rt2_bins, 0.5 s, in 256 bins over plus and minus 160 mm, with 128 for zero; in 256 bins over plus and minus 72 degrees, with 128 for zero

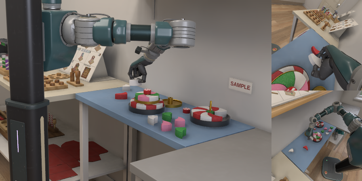R 454 -162 901, -4 2 -100, 31 95 0, 15, tips 18 26 107, 17 66 108, 7 45 63, -10 42 56, -22 42 51. Base. Camera -1097 -1002 1307, 85 46 -24, 48 -87 3

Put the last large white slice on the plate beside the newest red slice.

0 110 35 140 128 128 98 255 128 128 128 128 128 128 128 128 128 128 128 128 128 128 128 128 128 128
